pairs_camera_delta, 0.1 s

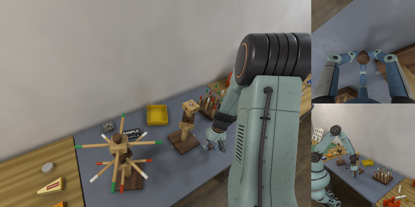R 289 226 771, 0 74 67, -87 -33 37, 26, tips 0 -20 146, 18 11 147, -19 11 146. Base. Head -29 42. Camera 730, 0 -74 -67

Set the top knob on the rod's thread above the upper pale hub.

position x=-2 y=-29 z=-24 rotation rx=+0.0 ry=-1.7 rz=-1.2 grip=-15 thumb thumb_x=+0 thumb_y=+8 thumb_z=-3 index index_x=-11 index_y=-7 index_z=-5 middle middle_x=+10 middle_y=-6 middle_z=-4 | head pan=+0.2 tilt=+0.0
